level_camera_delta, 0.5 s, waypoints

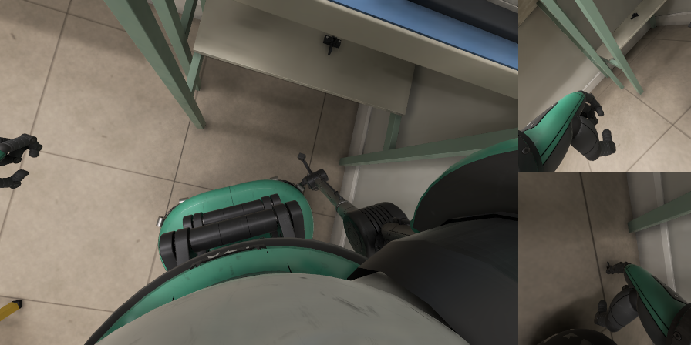R 325 890 -36, -27 88 -39, 86 41 32, 86, tips 18 28 107, 22 113 121, 4 144 111, -9 40 66, -21 39 60. L -402 463 27, 0 100 0, -45 1 -89, 16, tips 17 -25 106, 17 -69 108, 7 -44 74, -10 -40 66, -21 -39 59. Base. Head -15 59. Camera 943, 13 99 2, 99 -13 0

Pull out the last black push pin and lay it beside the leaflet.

R500511500500500500501t499500500i500500501m500500500r500500500l500500500 L500500499500501499499t500500500i500500500m500500499r500500500l500500500 B500500500
